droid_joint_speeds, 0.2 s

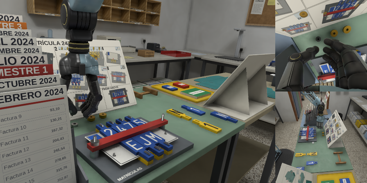R joints -44 57 -27 86 31 46 102, 736 335 71, -1 -1 -100, -11 -99 1, 11, tips 0 -19 176, 30 16 178, 0 16 179, -30 16 178. Torso joints 625. Base. Camera 97 511 335, 82 -49 -29, -49 -87 9

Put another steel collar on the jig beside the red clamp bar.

[0.06, 0.17, 0.02, -0.25, 0.00, 0.08, 0.03, 0.92, 0.000, 0.000, 0.000, 0.000, 0.000, 0.000, 0.000, 0.000, 0.000, 0.000, 0.000, 0.000, 0.000, 0.000, 0.000, 0.00]
